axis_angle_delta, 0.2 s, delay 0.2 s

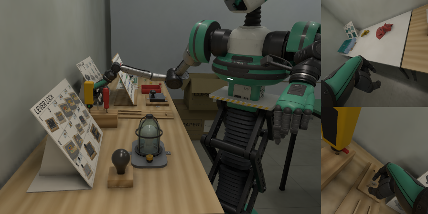R 270 -710 77, -1 1 -100, 69 -72 -1, 11, tips 15 28 125, 15 65 126, 6 44 74, -10 41 66, -21 39 60. L 459 258 240, 0 0 -100, -100 0 0, 15, tips 15 -26 125, 15 -68 126, 6 -43 74, -10 -40 66, -21 -39 59. Base. Camera 1096 363 488, -76 -58 -31, -62 79 4

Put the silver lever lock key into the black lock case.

right position: 0.0 0.0 0.0; gripper: 0.1; thumb: 0.0 0.8 0.0; index: 0.1 -0.8 0.0; middle: -0.1 0.0 0.0; ring: 0.0 0.0 0.0; little: 0.0 0.0 0.0
left gripper: 1.5; thumb: 0.0 0.0 0.0; index: 0.0 0.0 0.0; middle: 0.0 0.0 0.0; ring: 0.0 0.0 0.0; little: 0.0 -0.1 -0.1
base: 0.0 0.0 0.0
